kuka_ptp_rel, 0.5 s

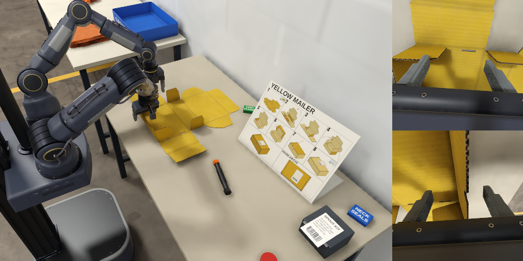R joints -2 54 22 99 -26 30 -53, 458 33 56, 0 42 -91, -100 -1 0, 80. L joints 0 51 15 81 -38 59 -56, 552 134 92, 1 0 -100, 100 2 1, 88. Torso joints 505. Base. Camera 132 -1071 972, 36 65 -67, 88 -48 0

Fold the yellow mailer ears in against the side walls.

L: PTP_REL {A1 -0.74, A2 -2.20, A3 -1.55, A4 4.05, A5 -3.53, A6 -7.27, A7 3.06}
L: GRIP(88.3)
